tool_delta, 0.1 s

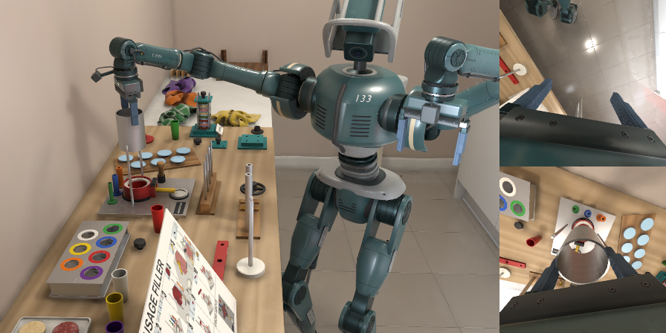R -363 538 1464, 0 100 1, -48 -1 88, 82. L 384 437 985, 0 100 0, 81 0 -59, 110. Base. Camera 826, 0 43 90, 100 -1 0

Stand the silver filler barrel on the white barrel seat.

R499499547500500500490 L500500500
